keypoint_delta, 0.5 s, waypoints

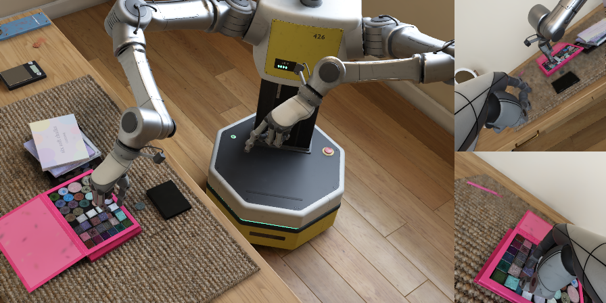R -191 1255 974, 6 100 -4, -79 2 -62, 8, tips 16 33 134, 17 67 135, 7 47 80, -11 44 71. L 197 1135 1098, -14 99 -10, 78 17 61, 0, tips 27 -85 102, 31 -119 131, 6 -44 71, -10 -41 63. Camera 1319, 5 73 68, 100 -8 0

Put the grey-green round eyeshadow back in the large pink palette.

R341495586471506473438481444t497485500i499517500m500500499r500500500 L500500501499499499499499499t500500500i500500500m500500499r500500500
